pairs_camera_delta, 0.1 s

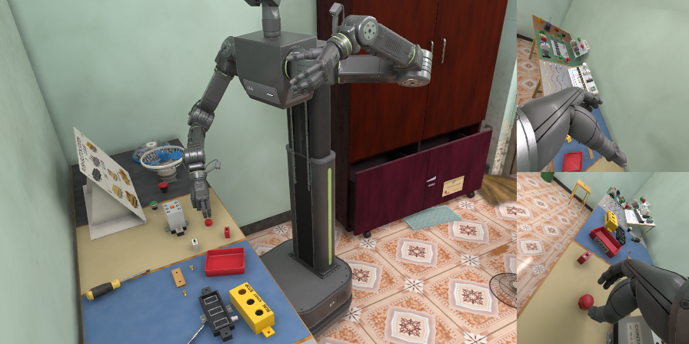R -184 140 1477, 9 86 50, 15 48 -86, 39, tips 12 14 104, 20 66 106, 5 65 106, -8 34 56, -18 33 50. L 80 -239 965, -95 24 20, -5 -76 65, 81, tips 13 10 103, 18 -89 104, 3 -89 105, -11 -90 102, -24 -88 86. Base. Camera 891, -9 -87 -49

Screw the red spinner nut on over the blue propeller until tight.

R: position x=+0 y=+19 z=+10 grip=-1 thumb thumb_x=+0 thumb_y=+0 thumb_z=+0 index index_x=+1 index_y=+0 index_z=+0 middle middle_x=+0 middle_y=+0 middle_z=+0 ring ring_x=+0 ring_y=+0 ring_z=+0 little little_x=+0 little_y=+0 little_z=+0 | L: position x=+0 y=+0 z=+0 rotation rx=-0.1 ry=+0.0 rz=+0.0 | base forward=+0 left=+0 turn_left=+0.0
